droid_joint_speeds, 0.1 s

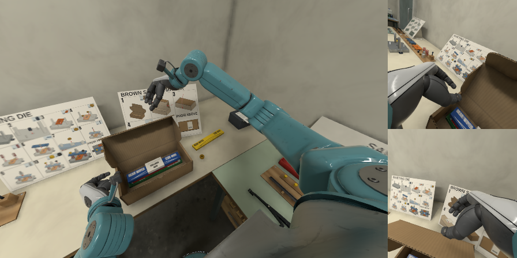R joints 72 38 -44 99 64 -71 63, 593 -121 312, 2 63 -78, 100 -5 -1, 41, tips 15 20 124, 21 75 126, 4 76 125. L joints 21 14 -53 128 -40 -94 128, 471 81 164, 77 -41 -49, -46 -89 3, 8, tips 15 -30 125, 15 -63 126, 6 -43 75. Torso joints 307. Base. Head -31 42. Camera 140 -43 569, 64 -38 -67, -51 -86 0

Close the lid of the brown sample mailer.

[0.04, -0.24, -0.17, -0.19, -0.07, 0.00, -0.15, 0.53, 0.000, 0.000, 0.000, 0.000, 0.000, 0.000, 0.000, 0.000, 0.000, 0.10, -0.17, 0.00, -0.27, -0.33, -0.12, 0.11, 0.92, 0.000, 0.000, 0.000, 0.000, 0.000, 0.000, 0.000, 0.000, 0.000, 0.003, 0.000, 0.000, 0.00, 0.00, 0.00]
